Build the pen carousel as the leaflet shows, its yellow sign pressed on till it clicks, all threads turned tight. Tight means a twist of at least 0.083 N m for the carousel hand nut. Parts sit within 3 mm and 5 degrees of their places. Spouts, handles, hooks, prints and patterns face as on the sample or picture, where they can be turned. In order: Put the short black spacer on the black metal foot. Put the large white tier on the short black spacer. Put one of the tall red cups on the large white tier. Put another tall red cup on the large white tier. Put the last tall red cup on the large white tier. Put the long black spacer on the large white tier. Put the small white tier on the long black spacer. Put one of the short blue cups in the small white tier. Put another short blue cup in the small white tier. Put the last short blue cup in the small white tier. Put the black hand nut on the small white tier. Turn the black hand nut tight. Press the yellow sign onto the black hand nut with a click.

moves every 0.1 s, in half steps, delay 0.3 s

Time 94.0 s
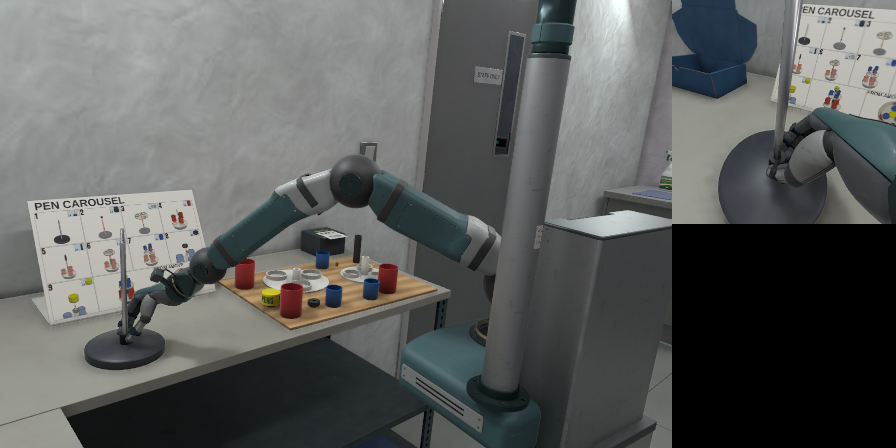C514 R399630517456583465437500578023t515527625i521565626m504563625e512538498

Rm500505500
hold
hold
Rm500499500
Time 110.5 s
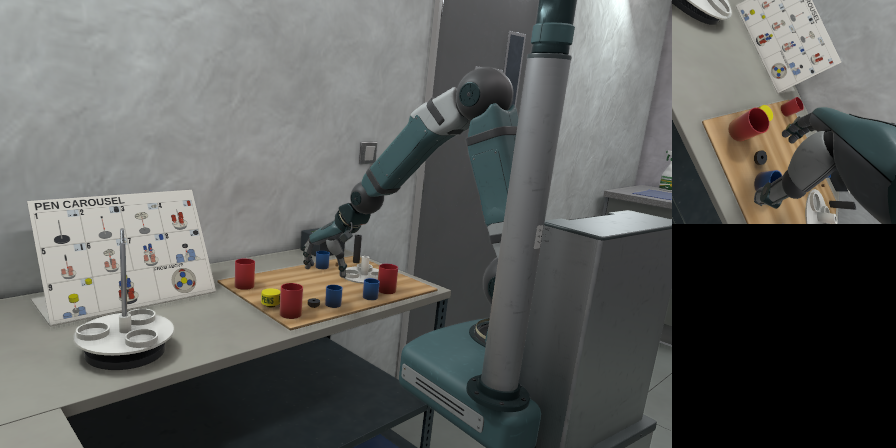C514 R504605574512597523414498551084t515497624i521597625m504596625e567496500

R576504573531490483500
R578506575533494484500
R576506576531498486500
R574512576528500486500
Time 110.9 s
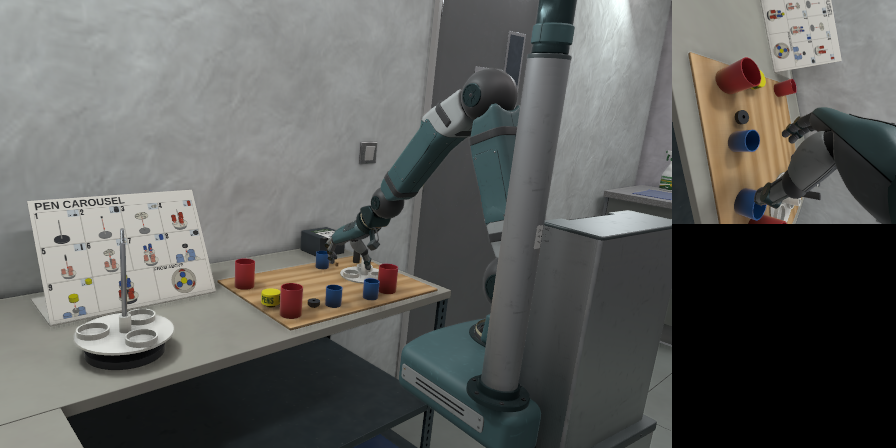C514 R520605590520587545409499542084t515497624i521597625m504596625e570496503

R569516575527502487500
R561522566523504489500
R548526554516504493500
R533530538510504496500
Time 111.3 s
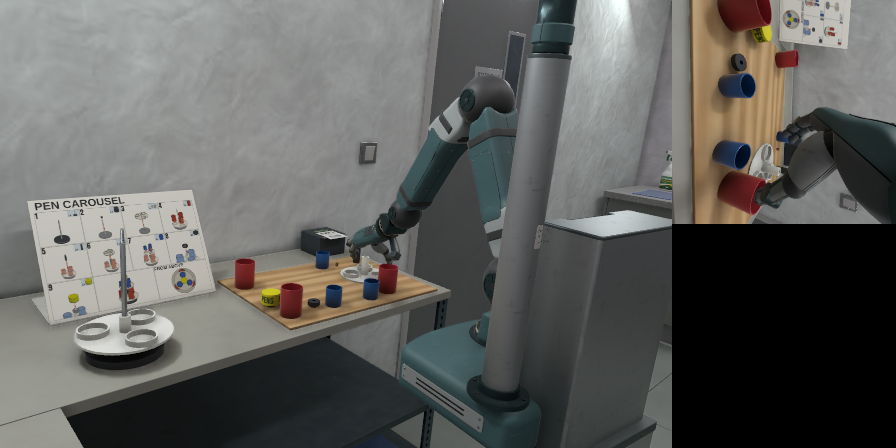C514 R535607606528573563408500540084t515497624i521597625m504596625e571499511

R518526524
R508514511501502499500
R503504503
hold
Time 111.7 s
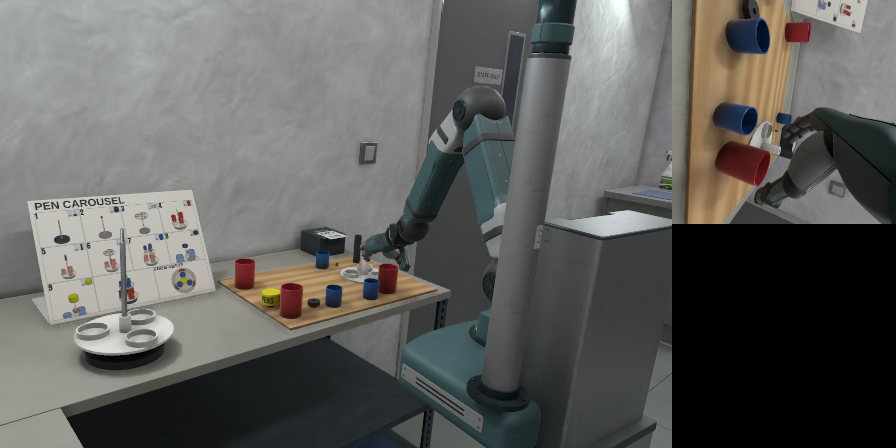C514 R544612617533565569410500543084t515497624i521597625m504596625e571503521

hold
R503514508t500508500i500495500m500495500
R508528517500502500500
R510536521500504500500t500507500i500495500m500495500
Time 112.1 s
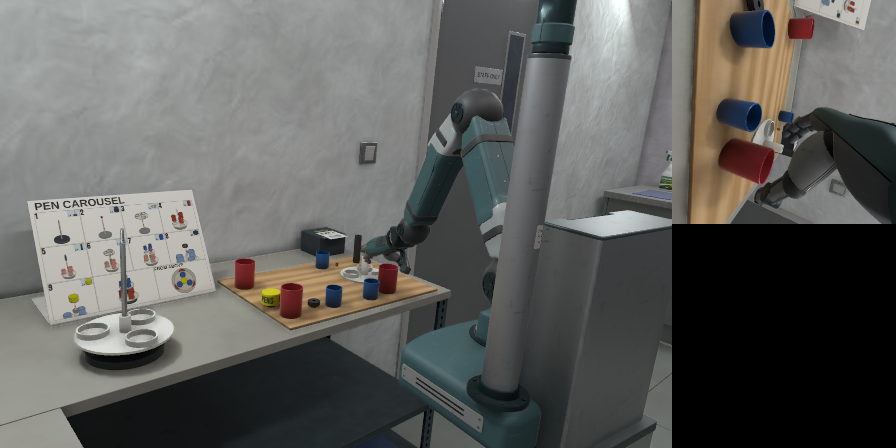C514 R545613618533564569410500543084t515497624i521597625m504596625e571505523

R510534518t500507500i500495500m500495500
R508530517500502500500t500506500i500495500m500495500
R507524513500502500500t500506500i500495500m500495500
R504514507t500506500i500495500m500495500
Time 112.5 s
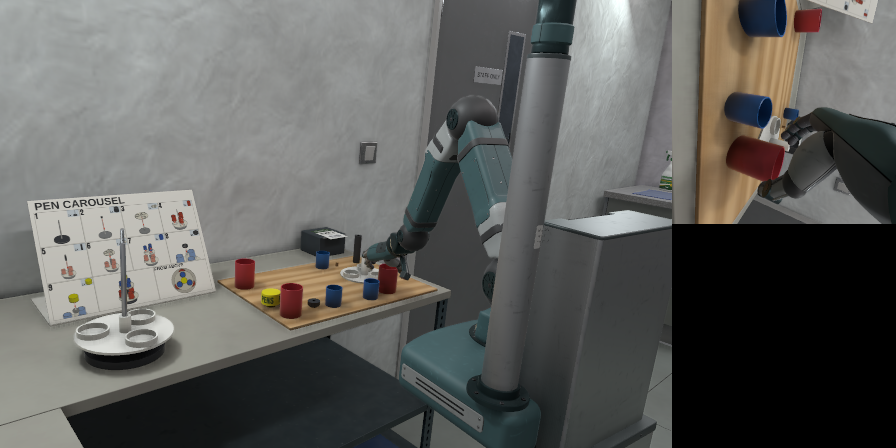C514 R546619621534564568411500545071t515505624i521591625m504591625e570508527

Ri500495500m500495500
R500500500t500504500i500495500m500495500
Rt500504500i500495500m500495500
Rt500499500i500495500m500495500
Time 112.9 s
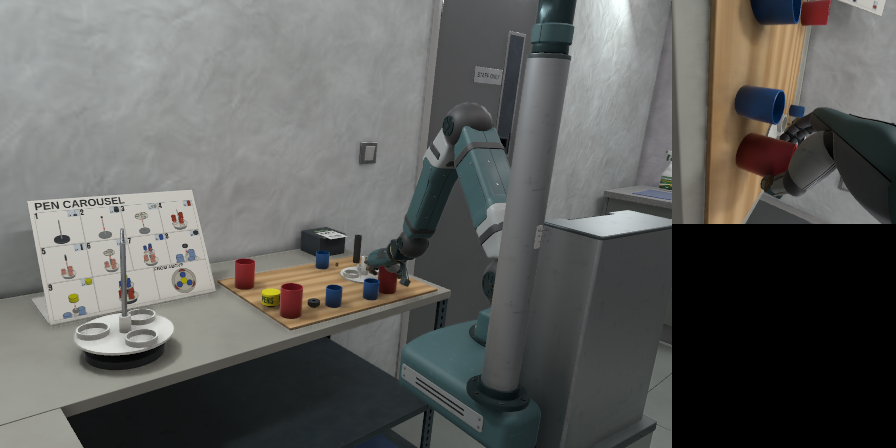C514 R547623623535564568411500546057t515513624i521584625m504585625e570512532

Rt500502500i500499500m499500500
Rt500508500i500497500m500500499
Rt501513499i500496499m500499499
Rt501511499i500495499
R500498500t501510499i500493499m500495500
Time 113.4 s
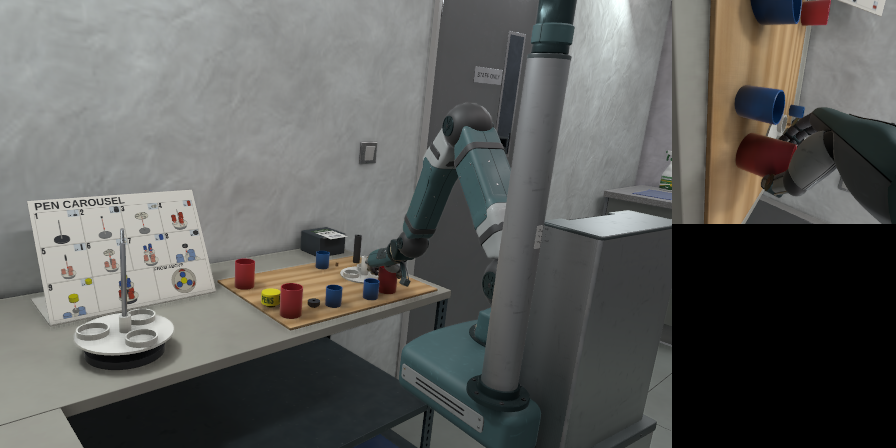C514 R547623623535564568411500546053t515513624i521580625m504580625e570512532

R499486504
R496470507
R489452503t500510499
R479440496500496500500
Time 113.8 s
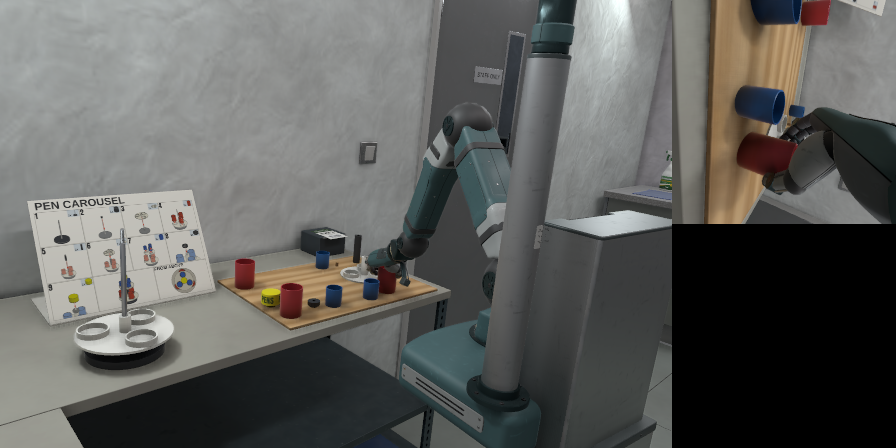C514 R547623623535564568411500546051t515516624i521581625m504581625e570512532

R463434477500492500500
R446436455500488500500
R435448435500484500500
R431464422500482500500
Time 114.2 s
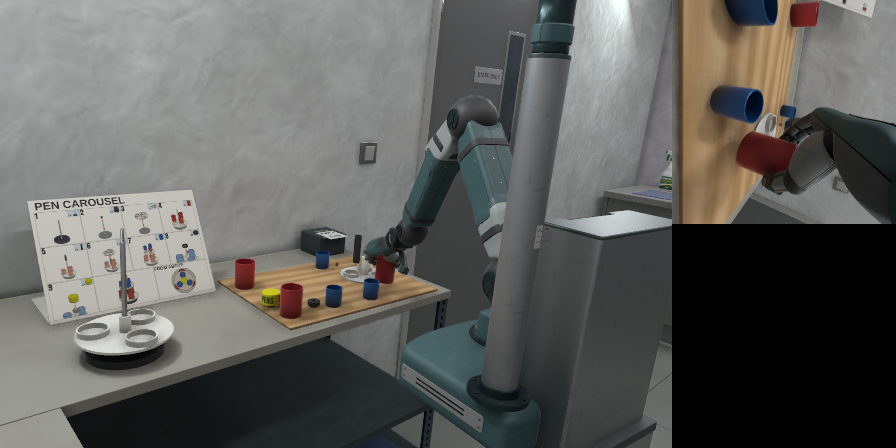C514 R545614624534564569410500544051t516515624i521580625m504581625e571507526

R429476415500480500500
R429482412500478500500
R428488411500478500500
R429494410500478500500
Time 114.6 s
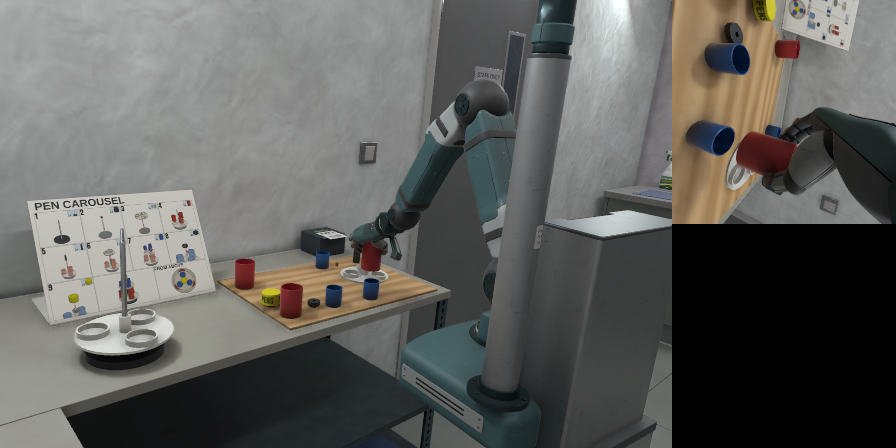C514 R532603611526564572406500534051t516515624i521580625m504581625e570500513

R428498408499476501500
R428500408499476501500
R429502407500474500500
R429504407500474500500
